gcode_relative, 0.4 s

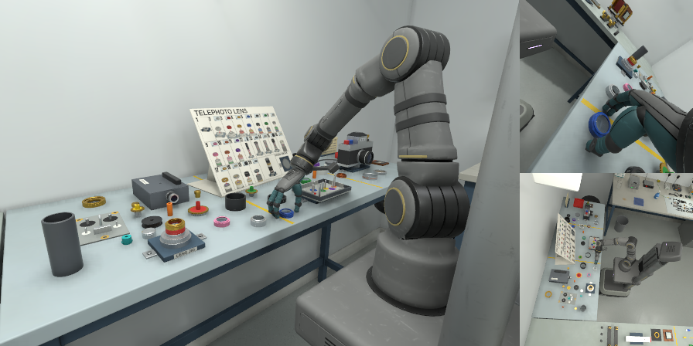R 385 -2 12, 0 0 -100, 17 99 0, 55, tips 12 6 104, 20 73 105, 5 73 105. Base. Camera -101 502 314, 74 -62 -27, -64 -77 2

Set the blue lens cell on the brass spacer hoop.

G91 G1 X0.0 Y0.0 Z0.0 A0.0 B0.0 C0.0 S42.1
M100 (thumb) 0.2 6.9 0.0
M100 (index) 0.3 -7.9 0.2
M100 (middle) -0.1 -6.9 -0.2
